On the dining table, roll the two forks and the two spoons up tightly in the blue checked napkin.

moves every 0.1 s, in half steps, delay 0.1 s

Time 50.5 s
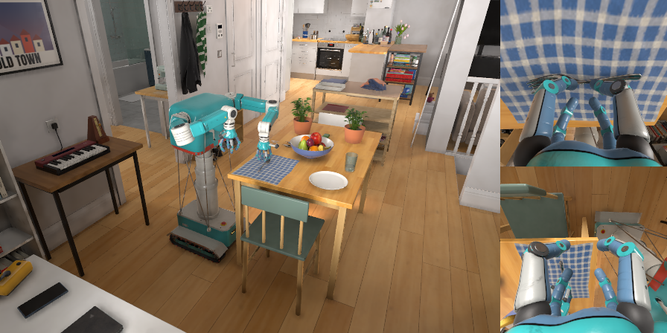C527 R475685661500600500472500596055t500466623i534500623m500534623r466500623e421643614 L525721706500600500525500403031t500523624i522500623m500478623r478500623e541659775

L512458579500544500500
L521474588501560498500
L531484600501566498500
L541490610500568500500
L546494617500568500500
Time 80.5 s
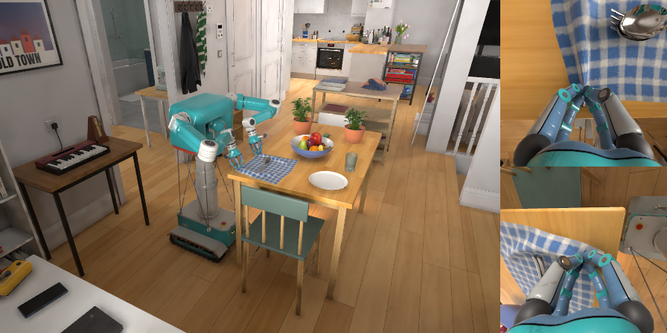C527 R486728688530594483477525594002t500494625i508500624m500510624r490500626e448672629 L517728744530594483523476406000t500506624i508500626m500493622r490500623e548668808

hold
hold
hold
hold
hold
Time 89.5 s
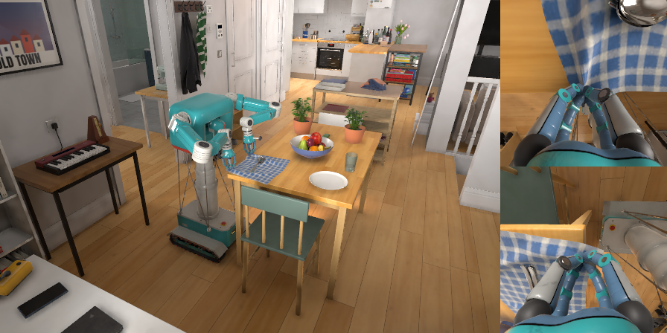C527 R473728688512599493474510596002t500494625i508500624m500510624r490500626e442672624 L504728743512599493526490404000t500506624i508500626m500493622r490500623e547669800

hold
hold
hold
hold
hold
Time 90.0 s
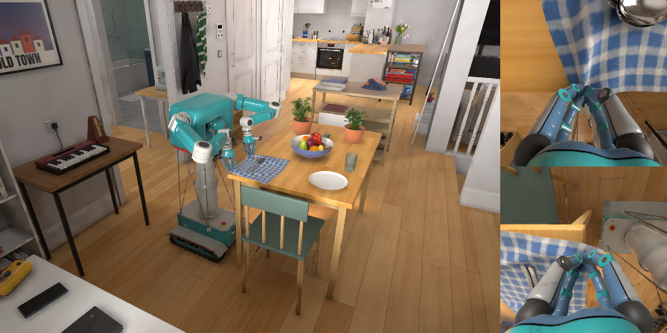C527 R473728688512599493474510596002t500494625i508500624m500510624r490500626e442672624 L504728743512599493526490404000t500506624i508500626m500493622r490500623e547669800

hold
hold
hold
hold
hold
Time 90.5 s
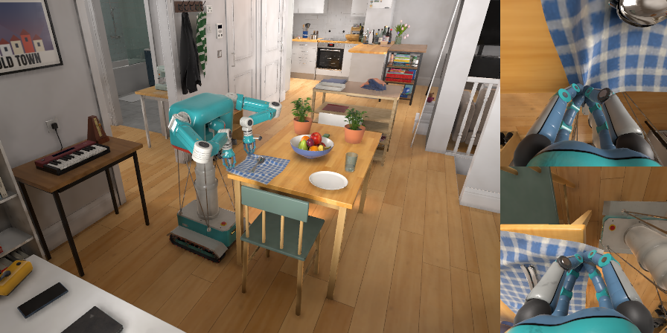C527 R473728688512599493474510596002t500494625i508500624m500510624r490500626e442672624 L504728743512599493526490404000t500506624i508500626m500493622r490500623e547669800

hold
hold
hold
hold
hold
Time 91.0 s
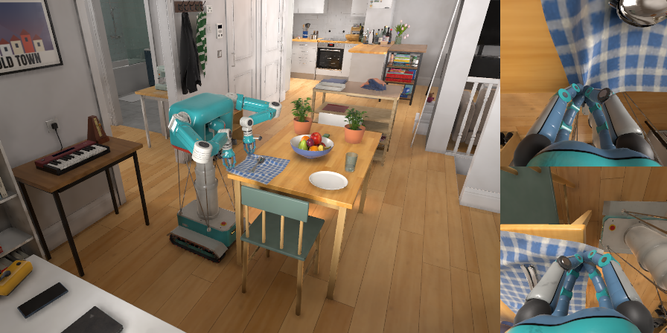C527 R473728688512599493474510596002t500494625i508500624m500510624r490500626e442672624 L504728743512599493526490404000t500506624i508500626m500493622r490500623e547669800

hold
hold
hold
hold
hold
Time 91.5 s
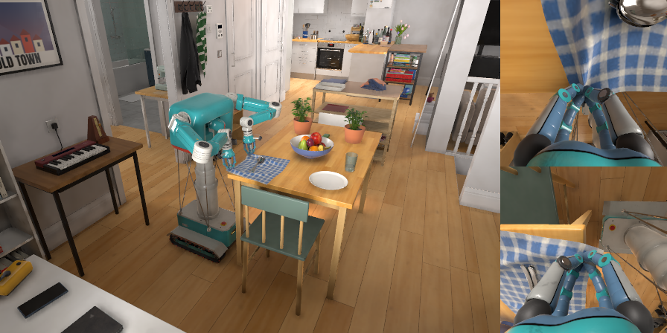C527 R473728688512599493474510596002t500494625i508500624m500510624r490500626e442672624 L504728743512599493526490404000t500506624i508500626m500493622r490500623e547669800

hold
hold
hold
hold
hold
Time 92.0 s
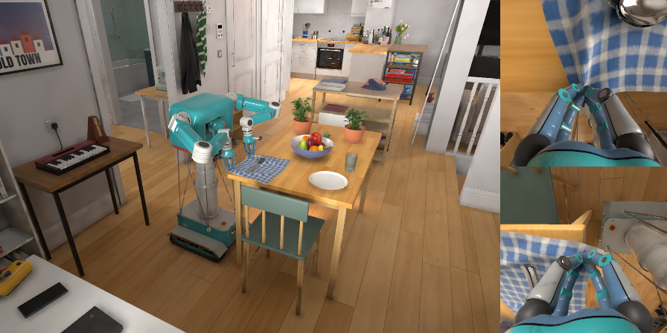C527 R473728688512599493474510596002t500494625i508500624m500510624r490500626e442672624 L504728743512599493526490404000t500506624i508500626m500493622r490500623e547669800

hold
hold
hold
hold
hold
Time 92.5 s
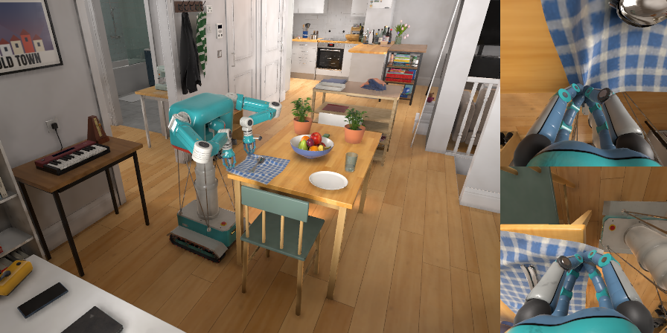C527 R473728688512599493474510596002t500494625i508500624m500510624r490500626e442672624 L504728743512599493526490404000t500506624i508500626m500493622r490500623e547669800

hold
hold
hold
hold
R511482492504500509500 L510482494505500507500
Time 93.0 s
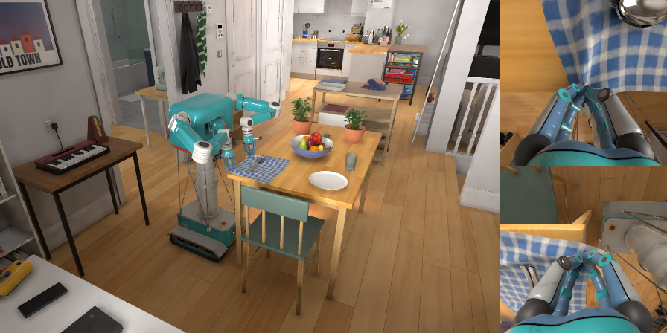C527 R473728688512599493474510596002t500494625i508500624m500510624r490500626e442672624 L504728743512599493526490404000t500506624i508500626m500493622r490500623e547669800

R525466486508500515500 L525468486508500515500
R538462479510500519500 L538464479510500519500
R546466477512500520500 L547468475511500522500
R553474474514500521500 L552474471511500522500
R555480473512500520500 L554480470511500522500
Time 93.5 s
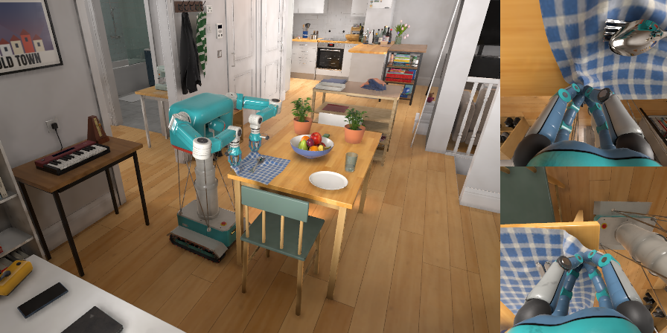C527 R482721683497600502473498596002t500494625i508500624m500510624r490500626e442666623 L513721738497600502527503404000t500506624i508500626m500493622r490500623e548664802

R556488471512500520500 L555488468511500522500
R554494470511500522500 L555494468509500521500
R557502469513500523500m500490495 L555502468511500522500
R554510470515500524500 L554510470515500524500
R547520475514500525500 L547520475515500526500
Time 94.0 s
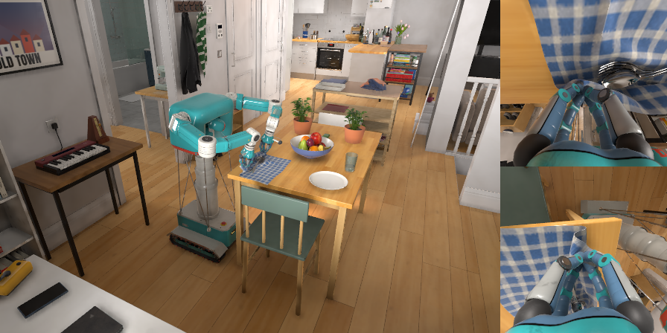C527 R498720674474595515476478595002t500494625i508500624m500510624r490500626e450666629 L529720729474595515524522405000t500506624i508500626m500493623r490500623e547665794

R538528479514500525500 L538528479514500525500
R525530486513500523500 L524532488511500522500
R514526491510500519500 L513528493509500516500
R504514497 L504516497504500509500
L500504500501500503500
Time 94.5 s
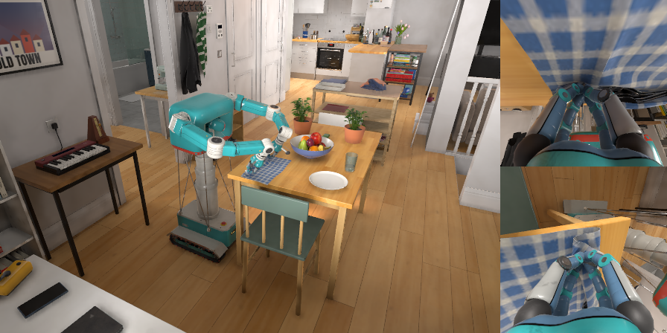C527 R504727671456586525481464592002t500494625i508500624m500510624r490500626e458672638 L535728726456587524519535408000t500506624i508500626m500493623r490500623e543671784

hold
hold
R500498500
hold
Rt500508496i492500496m500492496r512500494 Lt500489493i480500487m500514492r515500491
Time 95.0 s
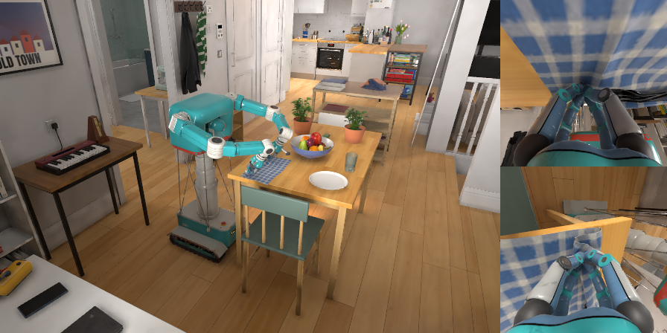C527 R504727671457587524481465592002t500494625i508500624m500510624r490500626e458672638 L535728726457587524519535408000t500506624i508500626m500493623r490500623e543671783

Rt500499498i500500498m500499498r504500496 Lt500498496i492500492m500504496r506500495
Rt500489499i508500499m500506499r495500497 Lt500509499i505500497m500492500r495500499
Rt500489498i511500499m500509499r492500497 Lt500513500i510500498m500488501r491500501
Rt500487498i512500500m500509500r491500498 Lt500514501i511500499m500487502r491500501
Rt500494499i507500501m500506501r493500500 Lt500508500i509500500m500491501
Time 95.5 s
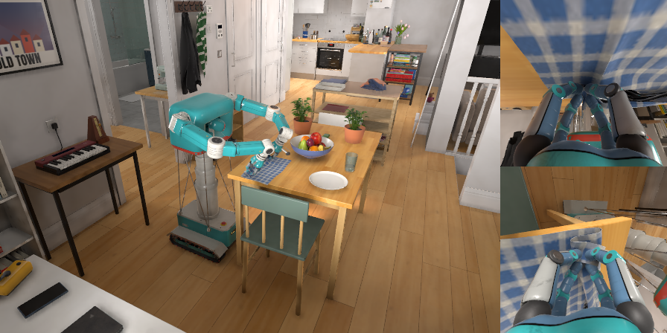C527 R504727671457587524481465592016t500485623i514500622m500515622r486500623e458672638 L535728726457587524519535408015t500515623i513500623m500486622r485500623e543671784

Lt500502500i504500500m500497500r497500500
Rr499500501
R504488497498500495500 L504486497498500495500
R513472493492500485500 L513470493492500485500
R523460487484500471500t500491500i508500500m500509500r491500500 L523458487483500468500t500509500i509500500m500491500r491500500
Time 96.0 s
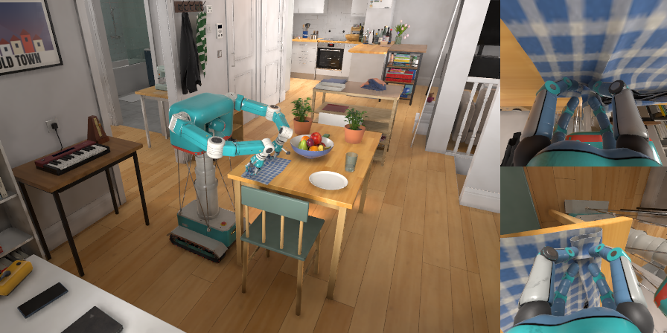C527 R505726670459588523480467592025t500481623i519500623m500519623r481500623e458671638 L536726725459588523520533408024t500519623i519500623m500481623r481500623e543670784

R532460483475500457500t500485501i515500500m500515500r485500500e482454470 L534458484474500455500t500515500i515500500m500485500r485500500
R539466478470502450500 L540466480471500448500
R543476475471502448500t500492500 L544476478470500446500
R546488473472500446500 L547488475470500446500
R547498471470500446500 L551500477470498446500
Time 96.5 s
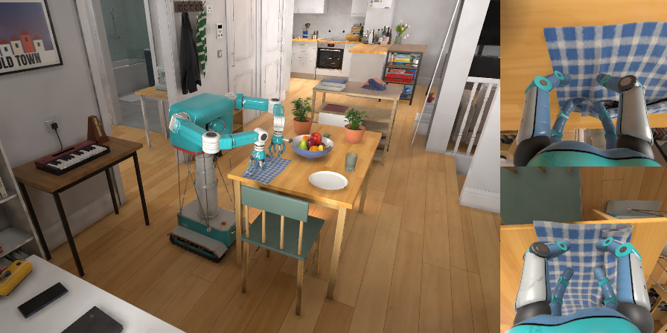C527 R516719664500600500474500596053t500466623i533500624m500533623r467500623e453661631 L548718719502600499526498404053t500534623i533500623m500467623r467500623e547661792

R546510473472500451500 L552510478473498452500
R545520474475500457500 L552522480479500459500
R542528477484500471500 L550530483486500472500
R535534480491500486500 L544534489
R525534486 L534532495497500496500
